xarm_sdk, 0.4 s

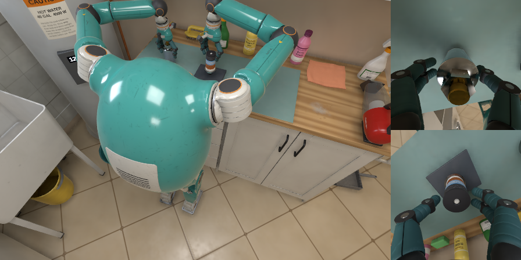R 438 -48 1025, 5 1 -100, 48 88 4, 58, tips 0 -38 145, 12 37 147, -12 37 147. L 463 199 959, 7 -3 -100, -33 -95 0, 72, tips 0 46 145, 12 -43 146, -12 -44 147. Base. Camera -382 -283 1638, 52 20 -83, 36 -93 -1
right.set_servo_cartesian([437.6, -48.2, 1025.0, 177.8, 2.3, 151.3])
right.set_gripper_position(388)
right.move_thumb(0.0, -37.9, 145.2)
right.move_index(11.5, 36.9, 146.9)
right.move_middle(-11.5, 36.6, 146.7)
left.set_servo_cartesian([463.0, 198.5, 958.9, 179.9, -4.5, -19.0])
left.set_gripper_position(485)
left.move_thumb(0.0, 45.6, 145.4)
left.move_index(11.5, -43.5, 146.3)
left.move_middle(-11.5, -43.5, 146.8)
base.move(0.0, 0.0, 0.0)

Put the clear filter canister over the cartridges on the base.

right.set_servo_cartesian([437.6, -48.2, 1025.1, 177.8, 2.3, 151.3])
right.set_gripper_position(396)
right.move_thumb(0.0, -38.4, 145.2)
right.move_index(11.5, 37.8, 146.9)
right.move_middle(-11.5, 36.8, 146.8)
left.set_servo_cartesian([463.1, 198.6, 953.6, 179.9, -4.7, -19.0])
left.set_gripper_position(486)
left.move_index(11.5, -44.3, 146.4)
left.move_middle(-11.5, -43.9, 146.8)
base.move(-0.2, -0.1, 0.0)
